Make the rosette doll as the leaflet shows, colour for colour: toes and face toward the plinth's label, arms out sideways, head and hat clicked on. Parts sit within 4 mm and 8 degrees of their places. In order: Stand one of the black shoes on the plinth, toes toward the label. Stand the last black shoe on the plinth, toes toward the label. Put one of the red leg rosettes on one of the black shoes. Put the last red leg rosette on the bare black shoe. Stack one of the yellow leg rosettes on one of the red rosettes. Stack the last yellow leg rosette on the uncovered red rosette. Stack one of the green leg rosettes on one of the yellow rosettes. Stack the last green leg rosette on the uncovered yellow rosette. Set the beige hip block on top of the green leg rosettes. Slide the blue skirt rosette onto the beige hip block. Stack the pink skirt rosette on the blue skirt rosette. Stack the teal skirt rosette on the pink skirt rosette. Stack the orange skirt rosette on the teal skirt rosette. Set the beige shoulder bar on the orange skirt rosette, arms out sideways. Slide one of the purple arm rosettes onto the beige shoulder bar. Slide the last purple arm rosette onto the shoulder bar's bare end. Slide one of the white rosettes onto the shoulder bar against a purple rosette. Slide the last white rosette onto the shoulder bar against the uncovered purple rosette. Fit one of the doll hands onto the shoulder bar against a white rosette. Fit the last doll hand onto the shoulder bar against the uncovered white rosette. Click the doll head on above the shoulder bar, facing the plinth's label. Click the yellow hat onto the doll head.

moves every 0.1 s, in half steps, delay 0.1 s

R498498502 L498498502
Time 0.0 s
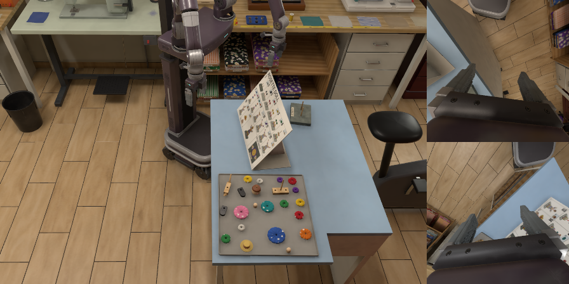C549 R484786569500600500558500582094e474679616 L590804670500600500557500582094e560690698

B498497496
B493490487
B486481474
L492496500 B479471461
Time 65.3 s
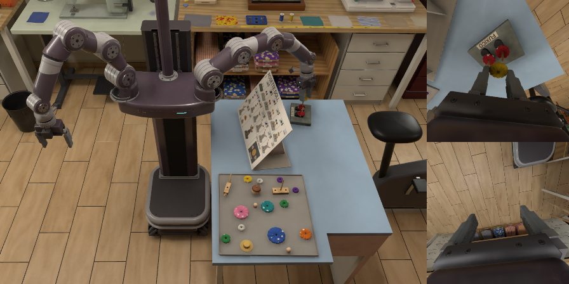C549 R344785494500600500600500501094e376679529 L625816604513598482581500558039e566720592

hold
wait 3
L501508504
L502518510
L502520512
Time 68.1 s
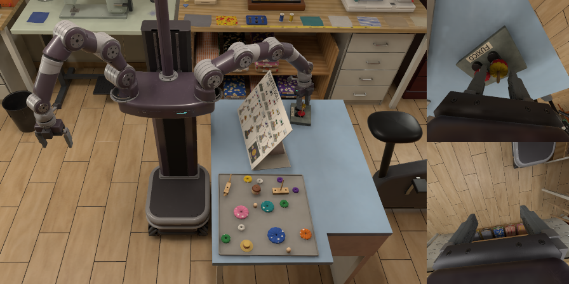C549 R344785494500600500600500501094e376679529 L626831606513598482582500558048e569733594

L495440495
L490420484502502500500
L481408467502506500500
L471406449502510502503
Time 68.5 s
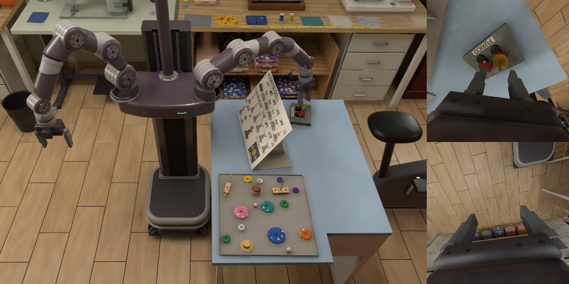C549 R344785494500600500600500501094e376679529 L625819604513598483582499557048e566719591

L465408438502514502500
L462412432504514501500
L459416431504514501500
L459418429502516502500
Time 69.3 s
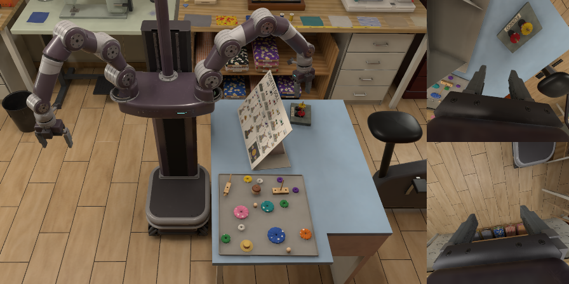C549 R344785494500600500600500501094e376679529 L609784577511598486592496540054e548685572

L445434421502516500500
L441440420502516500500
L436448419502518502500
L434456418502518502503
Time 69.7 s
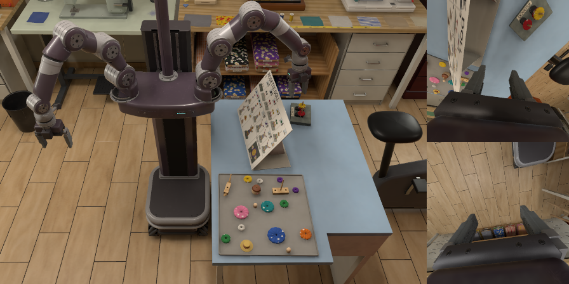C549 R344785494500600500600500501094e376679529 L598772561510599487595494529054e534675563

L432464416500518500500
L428472417500518500500
L425484415502520502500
L427500415502520502500
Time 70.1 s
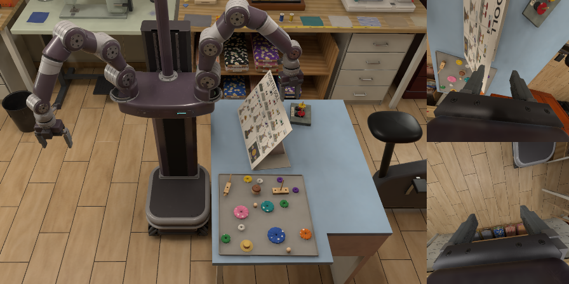C549 R344785494500600500600500501094e376679529 L584765544509599488598493517057e520670557

L430520416502520502500
L432538418502518502503
L437556423503518504500
L445570432503518504500
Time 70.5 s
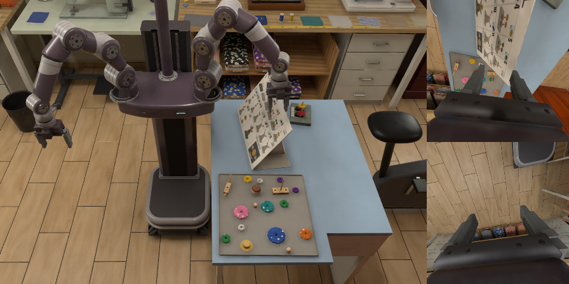C549 R344785494500600500600500501094e376679529 L568772525507599491600493502060e517670552

L453582438505516503500
L456588444505514503500
L461594449503514504500
L464598452503514504503
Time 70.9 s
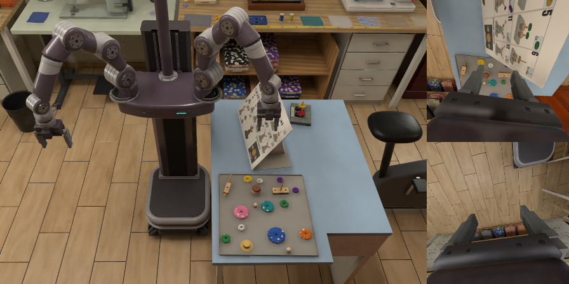C549 R344785494500600500600500501094e376679529 L559790513504600495599495491060e525676541

L466598456503514504500
L466596456503512504500
L466598456503512504500
L466598456502512502500
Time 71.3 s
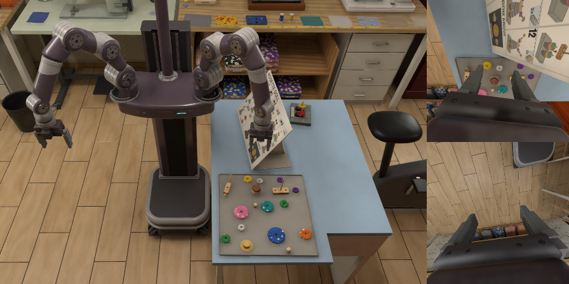C549 R344785494500600500600500501094e376679529 L553808505502600498599498483063e533690525

L469596457500510502500
L470590461500508502500
Re500502500 L475576466500506502500e508566441
L478560474
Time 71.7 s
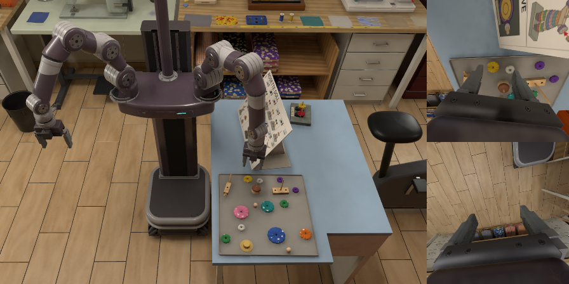C549 R344785494500600500600500501094e376679529 L547827496500600501597500477063e535705511

L486542482
L492524491
L495512497
hold
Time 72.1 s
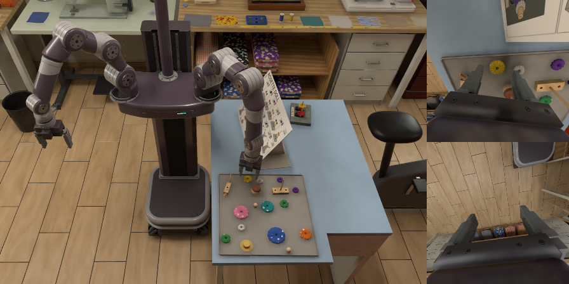C549 R344785494500600500600500501094e376679529 L545835493500600500597500476063e535711507

hold
hold
hold
L500498502
L501498504
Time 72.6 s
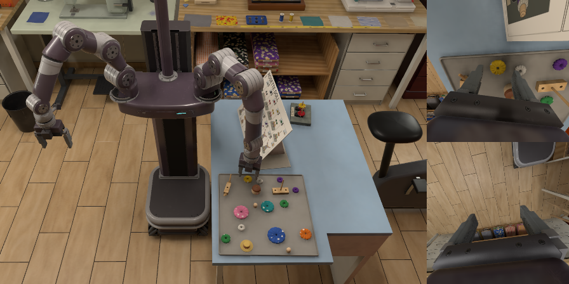C549 R344785494500600500600500501094e376679529 L545836493500600500597500476063e535711507

hold
hold
L500500502500502500493
L500508502500500500500
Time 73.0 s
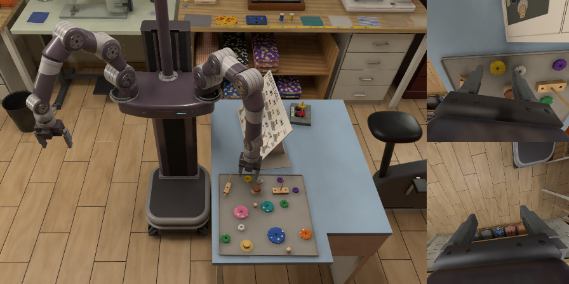C549 R344785494500600500600500501094e376679529 L545836493500600500597500475056e536711507

L500518502500500500492
L500526502
L500528500
L500522502
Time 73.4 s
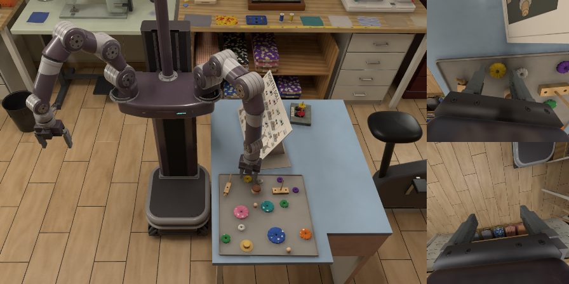C549 R344785494500600500600500501094e376679529 L545841493500600500597500475053e537715506

L500512502
hold
hold
L500498502500498500480
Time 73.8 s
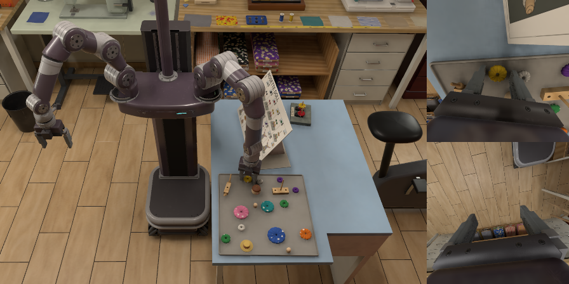C549 R344785494500600500600500501094e376679529 L545843493500600500597500475053e537717505

hold
hold
hold
L498498500500500500492
L498486500
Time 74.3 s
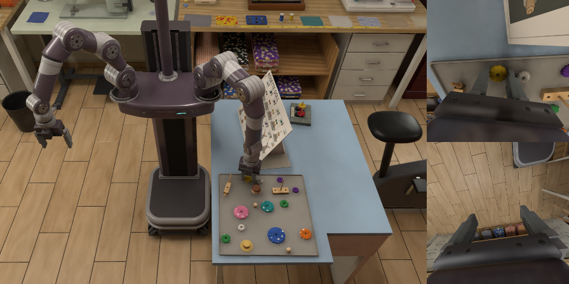C549 R344785494500600500600500501094e376679529 L545843493500600501597500476038e537717505

L501470504
L509446513
L515426525
L526412538500500500500
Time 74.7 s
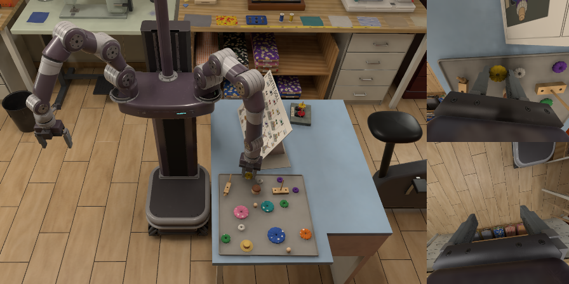C549 R344785494500600500600500501094e376679529 L546832495500600500597500476038e536708510

L532408548
L538406555500498500500
L538408557
L538410557
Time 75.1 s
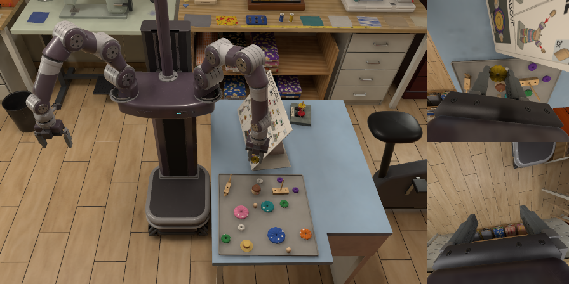C549 R344785494500600500600500501094e376679529 L553813505500600499597499477037e535691524

L541410559
L541410559502498498500
L541410559
L541410561
